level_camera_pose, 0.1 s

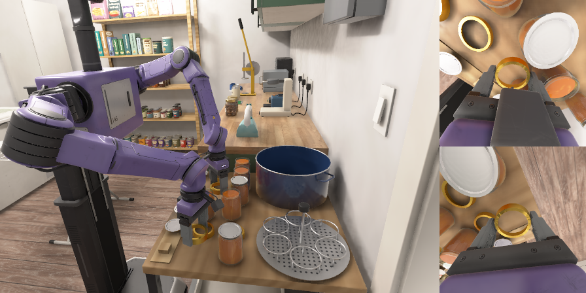R -95 503 605, -3 100 1, -47 0 -88, 71. L -28 509 873, 1 100 0, 48 -1 -88, 71. Base. Camera 586, -2 36 93, 100 5 0
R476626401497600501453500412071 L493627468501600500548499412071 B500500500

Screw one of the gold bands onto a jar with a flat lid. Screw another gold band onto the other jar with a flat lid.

R485612400487599501493500400064 L497612468504600502555500416064
